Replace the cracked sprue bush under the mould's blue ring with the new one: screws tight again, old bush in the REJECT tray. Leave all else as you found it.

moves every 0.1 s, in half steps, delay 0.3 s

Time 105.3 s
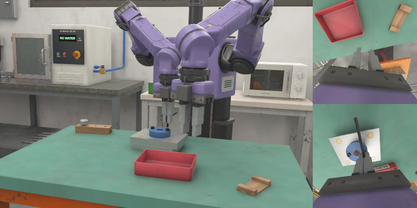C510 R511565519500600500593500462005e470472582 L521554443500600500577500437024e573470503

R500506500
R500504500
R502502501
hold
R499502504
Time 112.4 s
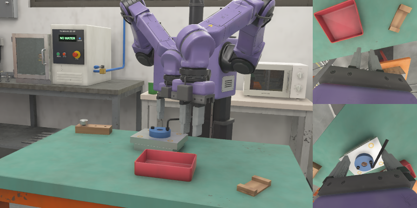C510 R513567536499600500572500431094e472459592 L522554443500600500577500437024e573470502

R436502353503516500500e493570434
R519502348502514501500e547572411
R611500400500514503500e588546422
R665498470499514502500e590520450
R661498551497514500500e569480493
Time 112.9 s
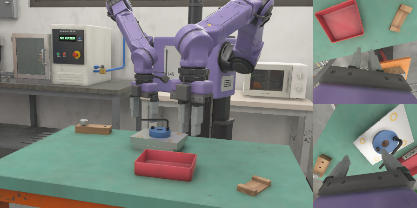C510 R489567525501600501564500423094e464467587 L521554443500600500577500437024e573470502

R619498604497512500500e542452525
R557498612498510499500
R511500591
R494500553501504498500
R492500525
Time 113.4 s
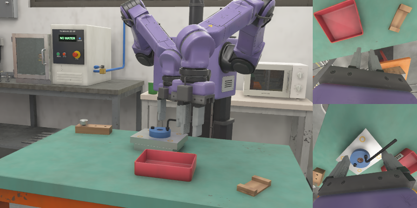C510 R517567527499600500556501417094e477464585 L522554443500600500577500437024e573470502

hold
hold
hold
hold
R495500485499500502500
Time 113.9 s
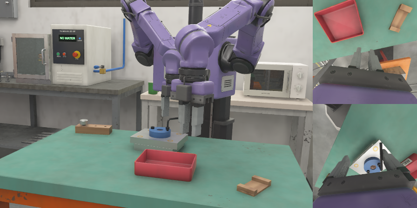C510 R517566536500600500554500416094e476461589 L521554443500600500577500437024e573470502

R489500467
R478500439497500503500
R473500421497502503500e500536469
R473498421496502505500e502536470
R478500439
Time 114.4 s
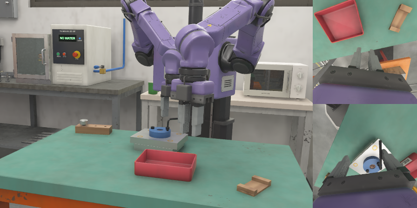C510 R515566533499600500554500416094e476462587 L521554443500600500577500437024e573470502

R487500466
R495500485499500502500
hold
hold
hold
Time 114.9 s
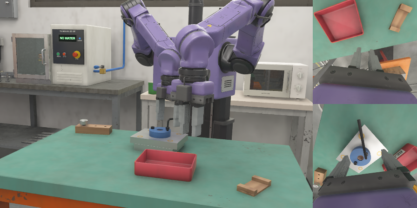C510 R511567520497600499553500415094e476468582 L521554443500600500577500437024e573470502

R500498500500500500460
R500498500500500500460
R500498500500500500460
R500500500500500500460
R500500500500500500460
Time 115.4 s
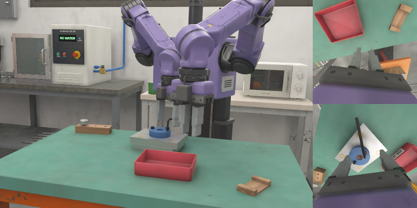C510 R511566519497600499554501416055e477468582 L521554443500600500577500437024e573470502

R502500501500500500484
hold
hold
hold
hold
R500500500501476498500
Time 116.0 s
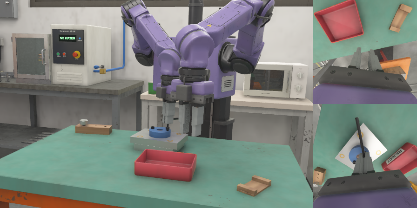C510 R511566519497600498553501416005e477468582 L521554443500600500577500437024e573470502

R500500500501450498500
R500500500504416498500
R500500500504392498500e447536491
R500500500505378497500
R500500500505376497500
R500500500503392497500e454544492
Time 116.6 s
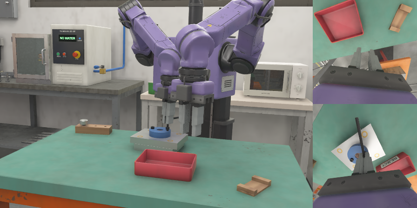C510 R511566519497600499583501445005e472471581 L521554443500600500577500437024e573470502

R500498500501416498500
R500488500501450498500
R497480503501472498500
R481474510500472500500
R462476517500456500500
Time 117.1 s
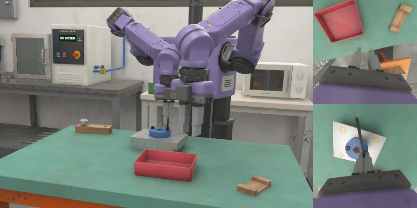C510 R511566519500600500599500514005e463479580 L521554443500600500577500437024e573470502

R441486526500434500500e434514531
R430498530500424500500e425528533
R442514524500438500500
R466524515502462501500
R486520507
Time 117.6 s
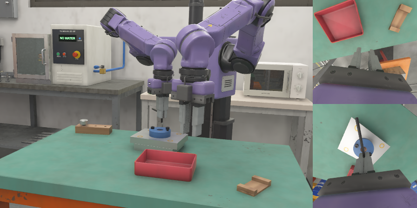C510 R503562523500600500587500549005e453480585 L521554443500600500577500437024e573470502

hold
hold
hold
hold
hold
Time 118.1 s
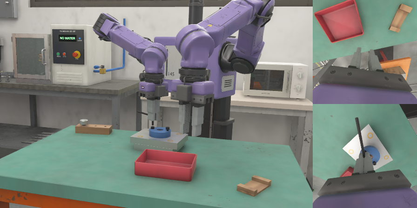C510 R498565524500600500578500563005e448483586 L522554443500600500577500437024e573470502

R500504500
R501508498
R500514500
R500514500
hold
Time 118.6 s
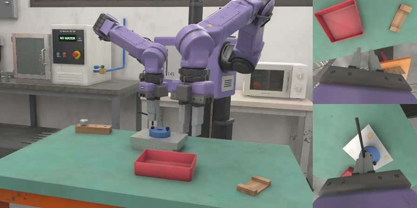C510 R498566524500600500578500562005e449483586 L521554443500600500577500437024e573470502

hold
hold
hold
R502500501498480499500
R502500501498460499500e489520501
R500500500500446500500
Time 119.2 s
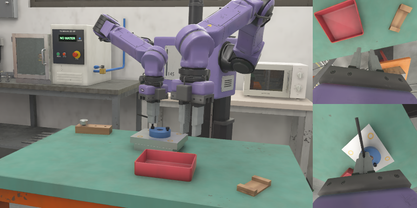C510 R498567524500600500578500562005e449484586 L521554443500600500577500437024e573470502

R500500500501446498500
R500500500501458498500
R500500500500476500540
R500500500500488500540
R500500500500494500540
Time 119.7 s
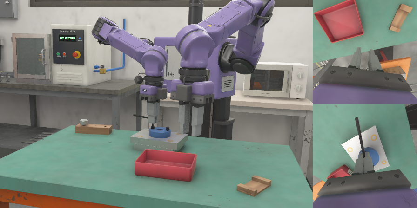C510 R498568524500600500556500583005e447488586 L521554443500600500577500437024e573470502

R502500501500496500540
R502500501500498500540
R502500501500500500512
R500500500
hold
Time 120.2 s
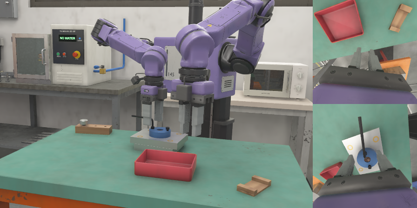C510 R498568524500600500549500587091e446488586 L521554443500600500577500437024e573470502

hold
hold
hold
hold
hold
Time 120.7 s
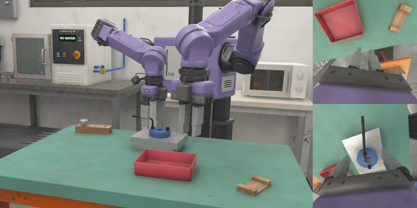C510 R498568524500600500549500587094e447488586 L521554443500600500577500437024e573471502

hold
hold
R459500517498502499500e467504527
R418500525498506499500e443506551
R376500494498510499500e443516548
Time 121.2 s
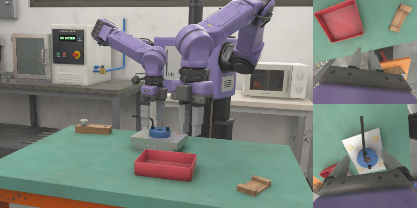C510 R498568524500600500549500587094e447488586 L521554443500600500577500437024e573470502

R368500445500512500500e473528516
R417500384502514501500e532534456
R495500349502514501500e591544406
R589498363499514502500e626532392
R652498411499514502500e629516413
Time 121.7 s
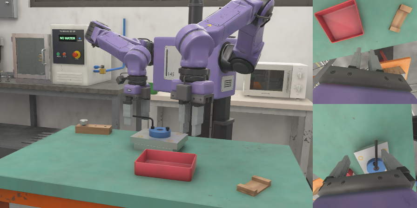C510 R479567521501600500554500584094e440493590 L521554443500600500577500437024e573470502

R663496503497514500500e576480460
R630496585497514500500e513450506
R546498647497516500500e437432559
R458500669498516499500e390438598
R380500634501516498500e376462615
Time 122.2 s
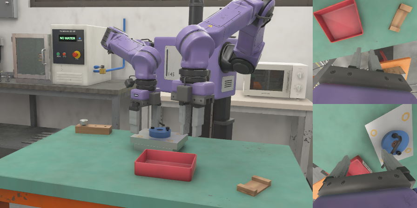C510 R499567503500600501562499578094e459493576 L522554442500600500577500437024e573470502

R338500572501514498500e394492602
R351500478503514500500e448520542
R396500398503514500500e511536472
R484500349503514500500e575546409
R567500344502514501500e620544387
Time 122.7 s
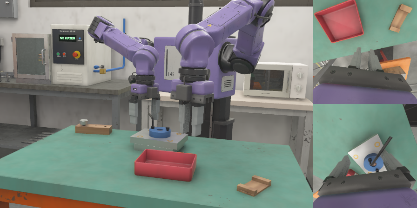C510 R483567528500600499571501570094e438487595 L521554443500600500577500437024e573470502

R637498401499514502500e619524407
R663496479499516502500 L502498501
R630496572497514500500
R572498640497514500500e463428550
R479500669498514499500e408430592
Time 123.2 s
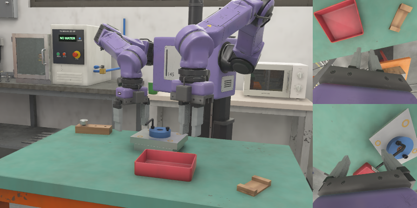C510 R488567503500600501578499563094e457493577 L521554442500600500577500437024e573470502

R405500658501514498500e385450620
R355500589501516498500e396484606
R343500508501516498500e431514565
R386500415503514500500e492536488
R449500351503514500500e553548419
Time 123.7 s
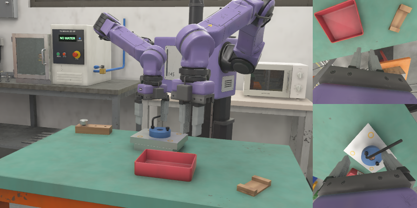C510 R491567529500600499584501554094e441481594 L521554443500600500577500437024e573470502

R541500341502514501500e600546386
R615498372499514502500e620536390
R653498460499514502500e591502436
R649498551497514500500e546460486
R587498632497514500500e479428546
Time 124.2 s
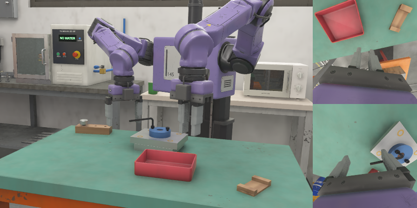C510 R478567509501600501590499544094e451490582 L521554443500600500577500437024e573470502

R510498679498514499500e430420591
R425500665500516500500e403440614
R367500615501516498500e397472617
R353500519501514498500e429510568
R372500428503514500500e475538502
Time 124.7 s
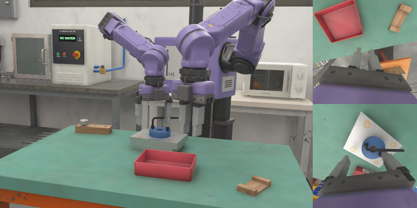C510 R496567526500600499594501535094e447478591 L522554443500600500577500437024e573471502

R439500359503514500500e535550428
R515500331502514501500e586556384
R596498369500514500500e606534391
R647498436499514502500e600508423
R646498538497514500500e552462482
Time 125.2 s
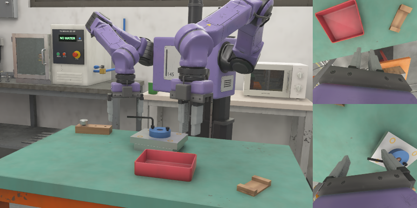C510 R473567520501600500597499524094e444484590 L521554443500600500577500437024e573470502

R612498622497514500500e505430534
R537498663498514499500e458422574
R471498660500514500500e432436595
R434500614501512498500
R430502564
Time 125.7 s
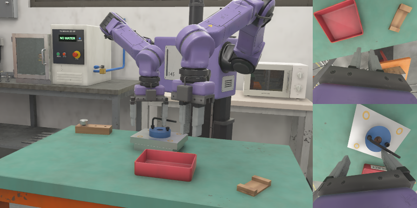C510 R498567519500600499599500514094e454477586 L522554443500600500577500437024e573470502

R449500525
R472500508503502500500
hold
R499500502
hold
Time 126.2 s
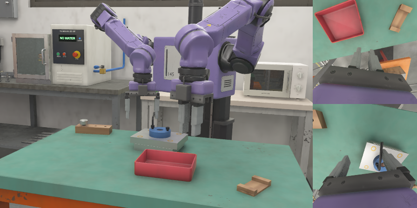C510 R486566537501600499600499507094e443473599 L521554443500600500577500437024e573470502

hold
R501500498
R510500488499500502500
R522500474497500500500
R543498453496500499500
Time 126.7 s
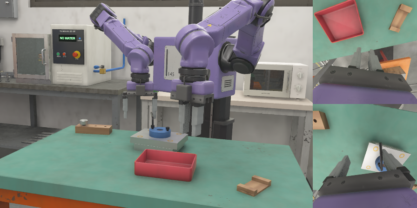C510 R486566537500600500600500507094e443473599 L521554443500600500577500437024e573470502

R557498436494500500500e541516449
R558498439494498500500
R544500451
R526500472
hold
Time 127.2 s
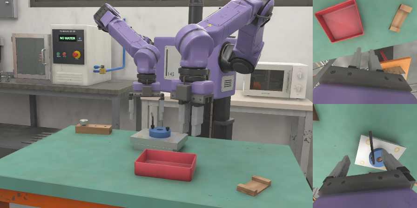C510 R495566528500600498600500507094e450475591 L521554443500600500577500437024e573470502

hold
hold
R500500500498500499460
R500500500498500499460
R500500500500500500460
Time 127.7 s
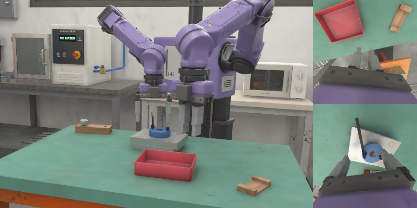C510 R498566525500600497600500507094e453476588 L521554443500600500577500437024e573470502

R500498500500500500460
R500498500500500500468
hold
R500500500
hold
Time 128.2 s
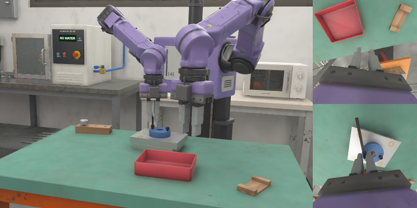C510 R498566524501600496600500507005e453476588 L521554443500600500577500437024e573470502

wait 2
R500500500502478501500
R500500500502450501500
R500500500503416503500e478534495
R500500500503392503500
R500500500503378503500e468554494
R500500500503376503500 L500500503500500500540
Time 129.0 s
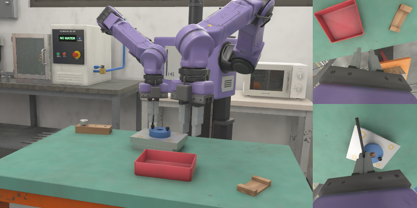C510 R498566524500600497595501531005e451478588 L521554443500600500577500437024e573470502

R499498502502394501500 L497502516500500500540
R499496502502418501500e484530500 L493506536500502500540
R500488500502452501500 L486510572500506500530
R497478503 L478516602500508500500
R480472517500498500500 L473518627500510500500
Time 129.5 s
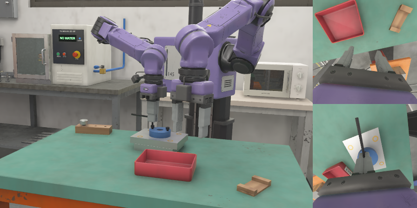C510 R498566524500600499542500591005e446487587 L521555445500600500577500436086e574469503

R459472536500506500500e464482543 L472520637500510500500
R428476560500512500500e440484570 L471522641500510500500
R404484578501518498500e428486594 L471522641500510500500
R391488591501520498500e425488612 L471522641501512498500
R384490596501522498500e430492625 L471522641503512500500
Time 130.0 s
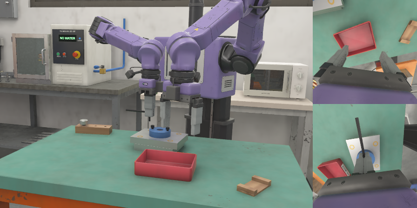C510 R492561529500600499536501593005e440485593 L515559470500600499573500431094e574459512

R386492597502522501500e439498630 L471522641503512500500
R386492597502522501500e448506635 L473524640502510501500
R386492597502522501500e458514638 L474522638500510500500
R386492597503522500500e468520639 L475522631500510500500
R384492596502522501500e480528641 L478516605
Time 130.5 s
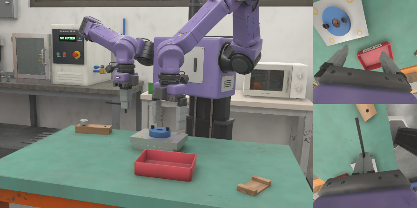C510 R468559548500600499550501587005e425484619 L509563500500600499567500426094e567452522

R384492596502522501500e491536637 L484512574503506500500
R387490595502522501500e501544635 L492506540
R387490595503522500500
R385492594503522500500
R384492596503522500500
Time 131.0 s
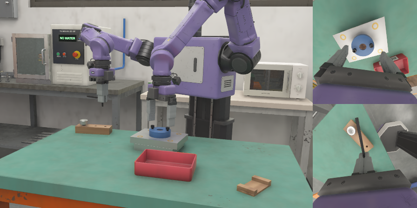C510 R443557569500600499563501578005e421491650 L504567521500600499563499422094e560450530

R385492594502520501500
R392492589502520501500
R414494573502516501500
R437496552502512501500
R464498530
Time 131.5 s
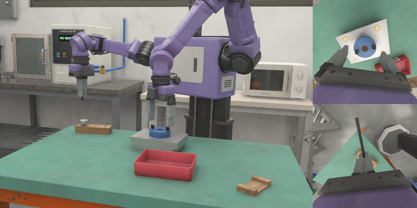C510 R418555588501600499574500567005e425503672 L504567522500600500563500422094e560450530

hold
R495500503502502501500
hold
hold
L500512500
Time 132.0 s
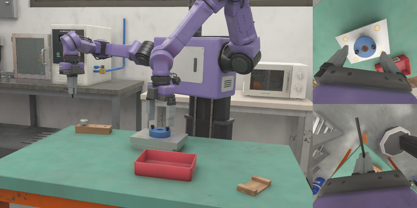C510 R410555595500600499578500563005e428507677 L504567522500600500563500422094e560450530

L500524500
L502538501
L500544500
L500544500
L500536500
